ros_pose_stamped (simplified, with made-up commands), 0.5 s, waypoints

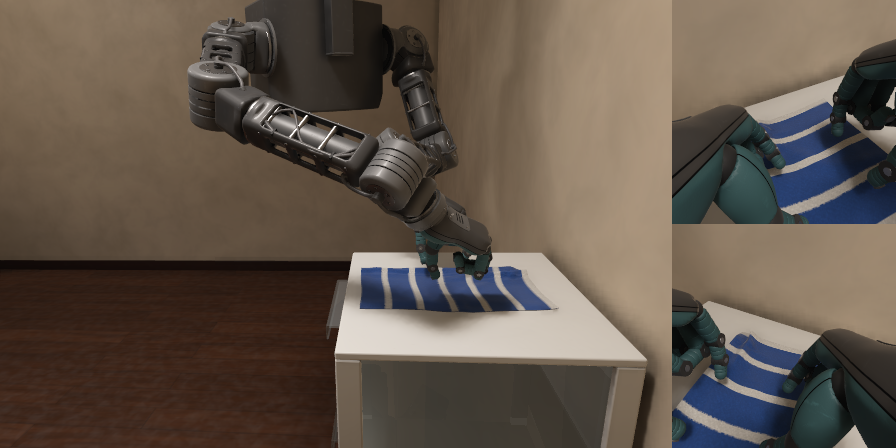R 618 -89 926, -31 21 -93, 57 82 -1, 34, tips 15 13 124, 15 80 125, 6 44 75, -10 40 67. L 544 -50 921, 30 -23 -93, -59 -81 1, 34, tips 15 -13 124, 15 -80 125, 6 -44 74, -10 -40 66. Base. Camera 1114 -579 1209, -84 46 -28, 49 87 -4
right_pose: {position: {x: 0.6177, y: -0.0894, z: 0.9259}, orientation: {x: -0.297, y: -0.936, z: -0.054, w: 0.184}}
right_gripper: {position: 0.0338}
right_thumb: {thumb_x: 0.0149, thumb_y: 0.0132, thumb_z: 0.1243}
right_index: {index_x: 0.0148, index_y: 0.0803, index_z: 0.1253}
right_middle: {middle_x: 0.0062, middle_y: 0.0436, middle_z: 0.0748}
right_ring: {ring_x: -0.0101, ring_y: 0.0403, ring_z: 0.0666}
left_pose: {position: {x: 0.5443, y: -0.0500, z: 0.9211}, orientation: {x: 0.933, y: -0.304, z: 0.180, w: 0.064}}
left_gripper: {position: 0.0340}
left_thumb: {thumb_x: 0.0149, thumb_y: -0.0132, thumb_z: 0.1244}
left_index: {index_x: 0.0147, index_y: -0.0803, index_z: 0.1252}
left_middle: {middle_x: 0.0060, middle_y: -0.0440, middle_z: 0.0744}
left_ring: {ring_x: -0.0100, ring_y: -0.0402, ring_z: 0.0660}
base: {forward: 0.0000, left: 0.0000, turn_left: 0.000}

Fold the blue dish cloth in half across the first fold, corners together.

right_pose: {position: {x: 0.6155, y: -0.0921, z: 0.8942}, orientation: {x: -0.293, y: -0.937, z: -0.053, w: 0.184}}
right_gripper: {position: 0.0335}
right_thumb: {thumb_x: 0.0149, thumb_y: 0.0130, thumb_z: 0.1243}
right_index: {index_x: 0.0148, index_y: 0.0806, index_z: 0.1253}
right_middle: {middle_x: 0.0060, middle_y: 0.0432, middle_z: 0.0745}
right_ring: {ring_x: -0.0101, ring_y: 0.0403, ring_z: 0.0669}
left_pose: {position: {x: 0.5457, y: -0.0424, z: 0.8966}, orientation: {x: 0.935, y: -0.300, z: 0.180, w: 0.063}}
left_gripper: {position: 0.0337}
left_thumb: {thumb_x: 0.0151, thumb_y: -0.0130, thumb_z: 0.1244}
left_index: {index_x: 0.0146, index_y: -0.0805, index_z: 0.1252}
left_middle: {middle_x: 0.0060, middle_y: -0.0441, middle_z: 0.0745}
left_ring: {ring_x: -0.0100, ring_y: -0.0402, ring_z: 0.0658}
base: {forward: 0.0001, left: 0.0000, turn_left: 0.000}
